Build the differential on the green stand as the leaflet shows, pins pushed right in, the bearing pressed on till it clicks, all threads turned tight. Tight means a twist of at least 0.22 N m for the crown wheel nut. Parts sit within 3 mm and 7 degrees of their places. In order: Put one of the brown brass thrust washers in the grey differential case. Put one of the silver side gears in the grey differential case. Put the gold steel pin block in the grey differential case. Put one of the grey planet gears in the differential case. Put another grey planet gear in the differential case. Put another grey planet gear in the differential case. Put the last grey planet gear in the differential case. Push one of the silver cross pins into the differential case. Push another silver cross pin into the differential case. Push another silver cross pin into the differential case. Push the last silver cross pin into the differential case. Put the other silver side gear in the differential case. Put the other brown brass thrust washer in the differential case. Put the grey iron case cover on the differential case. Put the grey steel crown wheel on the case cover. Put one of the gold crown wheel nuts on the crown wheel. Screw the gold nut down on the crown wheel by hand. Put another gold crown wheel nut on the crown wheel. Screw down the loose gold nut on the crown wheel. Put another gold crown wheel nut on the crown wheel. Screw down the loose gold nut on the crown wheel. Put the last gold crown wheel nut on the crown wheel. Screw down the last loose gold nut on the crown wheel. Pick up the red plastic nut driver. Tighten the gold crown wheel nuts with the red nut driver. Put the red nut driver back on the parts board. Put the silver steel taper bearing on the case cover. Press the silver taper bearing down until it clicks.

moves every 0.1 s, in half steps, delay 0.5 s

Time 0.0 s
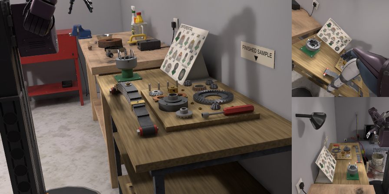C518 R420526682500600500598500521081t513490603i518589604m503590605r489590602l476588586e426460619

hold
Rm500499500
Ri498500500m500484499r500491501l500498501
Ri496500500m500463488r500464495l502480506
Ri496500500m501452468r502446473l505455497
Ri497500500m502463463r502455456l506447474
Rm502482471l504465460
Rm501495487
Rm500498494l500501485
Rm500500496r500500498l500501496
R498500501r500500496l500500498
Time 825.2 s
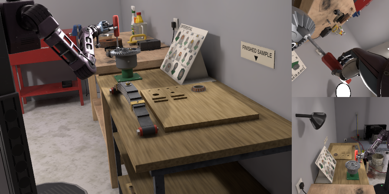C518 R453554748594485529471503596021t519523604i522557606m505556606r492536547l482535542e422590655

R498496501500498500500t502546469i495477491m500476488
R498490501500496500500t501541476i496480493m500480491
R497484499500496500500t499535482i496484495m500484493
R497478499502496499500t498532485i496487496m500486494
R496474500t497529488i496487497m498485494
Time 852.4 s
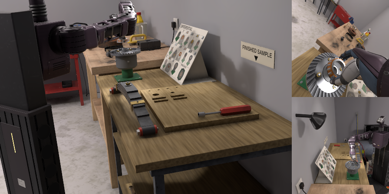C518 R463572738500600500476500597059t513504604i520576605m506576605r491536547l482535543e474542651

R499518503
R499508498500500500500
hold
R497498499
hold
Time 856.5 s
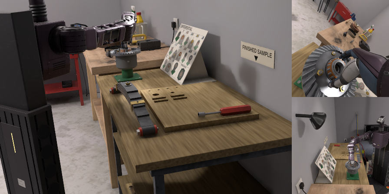C518 R465586742499600498476502597071t513497604i520580605m505581605r492534553l482533548e469549655

hold
Rt500513500i500488500m500488500l501499501
hold
Rt500513500i500489500m500488500
Rt500503500i500499500m500498500
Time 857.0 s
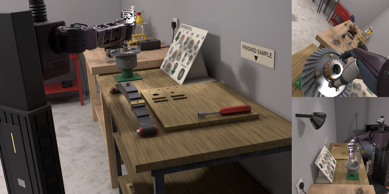C518 R465582742500600500476500597071t513497604i520580605m505581605r492534555l481534549e471548654

Rt500509499i499496499m500495499r500500498l500500499
Rt500502500i500498500m500498500r500500499l501500500
Rt500509499i499494499m500495499r500500499l500500499
Rt500498500i500499500m500499500r500500501l500500501
R497502499
R497508499i500502501m500501501
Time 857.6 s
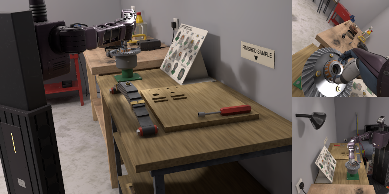C518 R465582742500600500476500597046t513511604i520569605m505569605r492534555l482533550e471548654

R497512499
R497516499
R498520501m501501500
R498526501t500499501i501502500
R498532501m501502500
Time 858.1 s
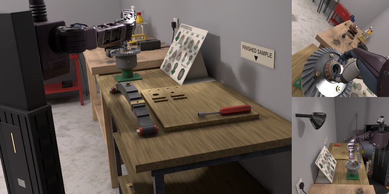C518 R465583742500600500476500597040t513513604i520565605m505565605r492534555l482533550e471548654

R498536501t500499501
R498536501t500498501
Rt501497501m500501501
Rt502497501
hold
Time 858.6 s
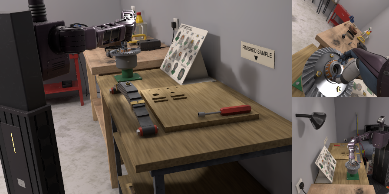C518 R465583742500600501476499597040t512513604i519566605m506566605r492534555l482533550e471549654

Rt503496501
R501532502
R501520502t504496501
R501510502i501500501
R501498502498498501500
R500494500t502485499i501515500m500515501
R498494501t499487499i501520499m499520500
Ri499513499m499516499
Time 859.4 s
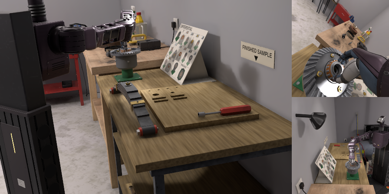C518 R464583741501600501476499597041t511513604i520567605m505567605r492534555l482533550e471549654

Rt498497500i499503500m500505499
R497504499i499498500m500498499
R499514498m500497500
R497522499
R497522499
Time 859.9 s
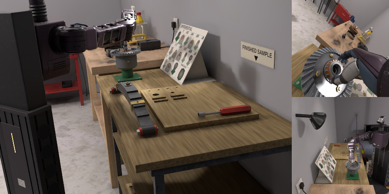C518 R465582742500600500475500597070t514499605i521582606m505581606r492534555l482533550e470548654

R497518499
hold
hold
hold
Rt500504500i500495500m500495500
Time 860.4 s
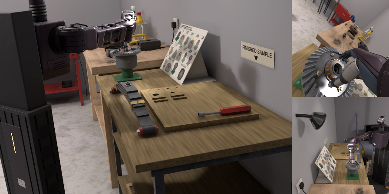C518 R465585742500600500475500597071t513498605i520581605m505581605r492534555l482533550e471550654

hold
Ri500495500m500495500
Rt500503500i500495500m500495500
Rt500503500i500499500m500495500
Rt500501500i500499500m500499500
Rt500505500i499497500m500498500r500500499l500500499
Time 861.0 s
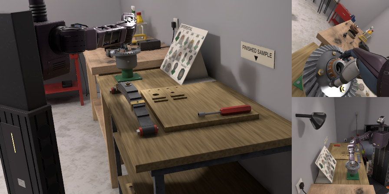C518 R465587742500600500475500597065t513501605i520578605m505578605r492534555l482533550e471551654

Rt500510500i499494500m500495500r500500497l501500498
R497498499t500512501i499493501m500494500
R497496499t500512500i500492500m500492500l501500498
R497494499t500512500r500500498l501500498
R497492499r500500498
Rr500500498l500500498
hold
Rt500512500r500500498l500500498
R499496498
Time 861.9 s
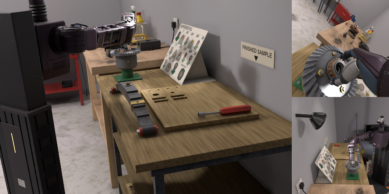C518 R465587742500600500475500597060t513503605i520575605m505576605r492534553l483533548e471551654

hold
Rr500501498l500501499
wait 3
Rt500506500i499497500m500497499
Rt499500500i499500500m499500500
Rt500498500i500502500m500502500
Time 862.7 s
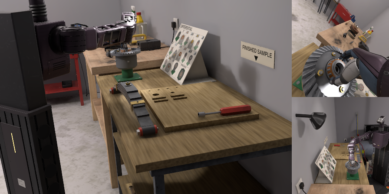C518 R465586742500600500475500597059t513504605i521574605m505575605r492534548l482534544e471550654

Rt500496500i500504500m500504500
Rt500491500i500511500m501509500r500500502l500500501
Rt500493500i500509500r500498503l500498502
Ri500505500m500505500r500499505l500499504
Rm500501500
R497490499
R496474497r500500502l500500501
R497458493l500500501
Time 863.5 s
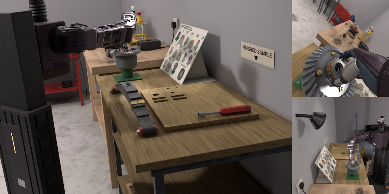C518 R465586742500600500475500597076t513495605i520585605m505583606r492534550l482533545e471550654

R497450484l500500501
R494440469r500500501l501500501e531468476
R494426454i499500500r500501501l501500501e543460464
R494418445e544450461
R494420445l500500501e537448458
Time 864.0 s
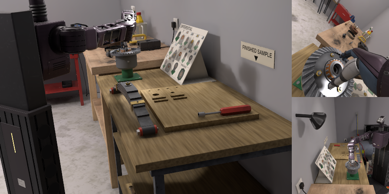C518 R465581741500600500475500597078t513495605i520585605m505584605r492533554l482533548e471548654

R494434454e526456467
R493454468e516468477
R494472483e507478488
R497488493
hold
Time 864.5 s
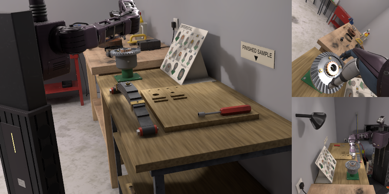C518 R464565732500600501476500597078t513495605i520585605m505584605r492534555l483533550e479540647

hold
hold
hold
hold
hold
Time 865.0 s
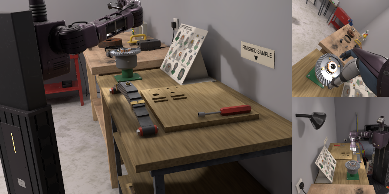C518 R464556726500600500475500597078t513495605i520585605m505584605r492534555l482533550e483533641

hold
hold
hold
hold
hold
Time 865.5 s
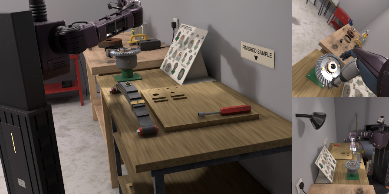C518 R464556726500600500475500597078t513495605i520585605m505584605r492534555l482533550e483533641

hold
hold
hold
hold
hold
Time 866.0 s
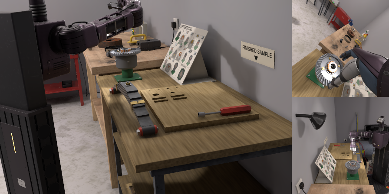C518 R464556726500600500475500597078t513495605i520585605m505584605r492534555l482533550e483533641

done
